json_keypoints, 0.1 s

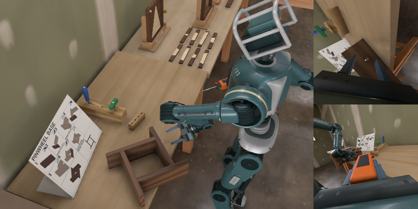R 202 -237 977, 69 72 -1, 72 -69 0, 42. L 381 162 874, 77 37 -52, -64 48 -60, 56. Base. Camera -13 1210 2240, 29 -64 -71, -92 -39 -2
{"right": {"points": [118.7, -323.1, 978.0, 179.7, -215.2, 976.7, 224.2, -258.0, 976.9]}, "left": {"points": [288.3, 118.1, 936.7, 356.4, 180.3, 851.1, 404.8, 144.2, 896.9]}, "base": [0.0, 0.0, 0.000]}

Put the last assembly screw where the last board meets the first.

{"right": {"points": [118.8, -322.8, 978.5, 183.4, -218.4, 977.4, 220.6, -254.3, 977.5]}, "left": {"points": [300.8, 110.3, 947.1, 366.5, 171.7, 859.1, 415.8, 145.8, 910.5]}}
